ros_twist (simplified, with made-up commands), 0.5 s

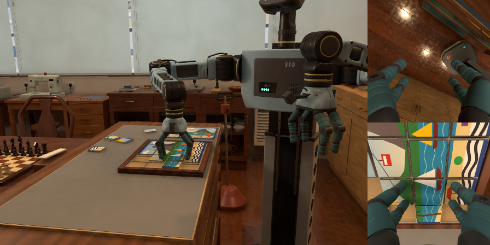R 416 -264 46, 0 0 -100, -40 92 0, 75, tips 19 -46 131, 19 46 131, -19 46 131, -19 -46 131. L 508 198 180, 0 0 -100, -59 -81 0, 75, tips 19 46 130, 19 -46 131, -19 -46 131, -19 46 131. Base. Camera 1269 332 397, -82 -53 -22, -54 84 -2

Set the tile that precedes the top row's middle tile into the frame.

right_twist: {linear: {x: 0.007, y: -0.018, z: 0.000}, angular: {x: 0.00, y: 0.00, z: 0.00}}
right_gripper: {position: 0.076}
right_thumb: {thumb_x: 0.000, thumb_y: 0.000, thumb_z: 0.000}
right_index: {index_x: 0.000, index_y: 0.000, index_z: 0.000}
right_middle: {middle_x: 0.000, middle_y: 0.000, middle_z: 0.000}
right_ring: {ring_x: 0.000, ring_y: 0.000, ring_z: 0.000}
left_twist: {linear: {x: 0.000, y: 0.000, z: 0.000}, angular: {x: 0.00, y: 0.00, z: 0.00}}
left_gripper: {position: 0.075}
left_thumb: {thumb_x: 0.000, thumb_y: 0.000, thumb_z: 0.000}
left_index: {index_x: 0.000, index_y: 0.000, index_z: 0.000}
left_middle: {middle_x: 0.000, middle_y: 0.000, middle_z: 0.000}
left_ring: {ring_x: 0.000, ring_y: 0.000, ring_z: 0.000}
cmd_vel: {linear: {x: 0.000, y: 0.000}, angular: {z: 0.000}}
